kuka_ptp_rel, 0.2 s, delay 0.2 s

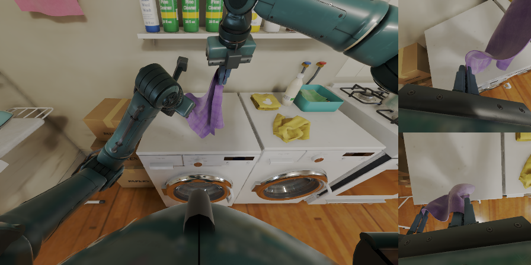R joints 108 25 -83 89 88 -95 56, 525 -74 1179, 35 2 -93, 14 -99 3, 2. L joints 50 10 -40 121 14 -113 11, 498 59 1102, 73 -8 -68, -44 -82 -37, 2. Torso joints 427. Base. Head 0 45. Camera 110 0 1358, 71 0 -71, 0 -100 0

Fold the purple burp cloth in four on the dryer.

R: PTP_REL {A1 -0.91, A2 1.73, A3 0.40, A4 1.84, A5 0.99, A6 0.35, A7 -7.50}
R: GRIP(0.2)
L: PTP_REL {A1 3.41, A2 3.64, A3 -0.37, A4 -0.89, A5 9.73, A6 -0.01, A7 -1.27}
L: GRIP(0.0)
SET_torso({t1 1.5})
